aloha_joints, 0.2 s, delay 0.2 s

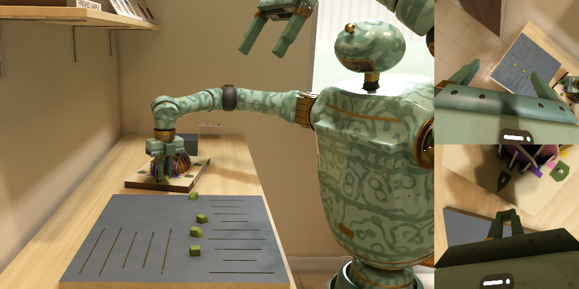R joints 109 65 -97 92 -122 105 77, 543 -412 63, 1 -1 -100, -99 -12 -1, 17. L joints 154 22 -86 80 150 -129 106, 522 107 473, 53 0 -85, 0 -100 0, 110. Torso joints 199. Base. Camera 916 751 490, -42 -87 -26, -90 43 2
[2.688, 0.390, -1.507, 1.395, 2.622, -2.249, 1.849, 1.00, 1.908, 1.136, -1.687, 1.604, -2.136, 1.839, 1.338, 0.15, 0.199, 0.000, 0.000, 0.000]

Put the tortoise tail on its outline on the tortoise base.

[2.689, 0.390, -1.507, 1.395, 2.622, -2.249, 1.849, 1.00, 1.891, 1.166, -1.658, 1.559, -2.154, 1.864, 1.548, 0.00, 0.199, 0.000, 0.000, 0.000]
